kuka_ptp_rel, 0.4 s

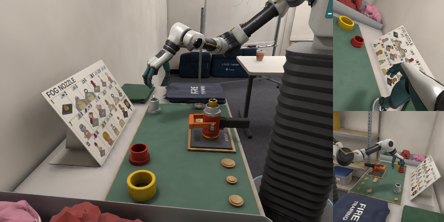R joints 16 44 88 24 -71 19, 490 -558 198, -5 -13 -99, 92 -38 1, 64, tips 15 7 124, 24 87 125, 6 87 125, -10 40 66, -22 39 60. Torso joints 447. Base. Camera 1201 31 490, -72 -55 -42, -60 80 -2

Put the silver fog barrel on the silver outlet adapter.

PTP_REL {A1 -10.78, A2 14.48, A3 -7.88, A4 30.91, A5 17.38, A6 -19.66}
GRIP(64.6)
